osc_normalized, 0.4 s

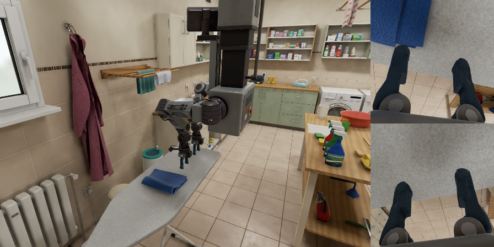R 265 -150 976, 0 0 -100, 0 -100 0, 54. L 264 36 971, 0 1 -100, 0 -100 -1, 54. Base. Camera -263 1057 1664, 42 -84 -35, -89 -45 -1

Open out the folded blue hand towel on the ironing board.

[0.000, 0.000, 0.000, 0.000, 0.000, 0.000, -0.50, 0.000, 0.000, 0.000, 0.000, 0.000, 0.000, -0.50, -0.162, 0.266, 0.004]
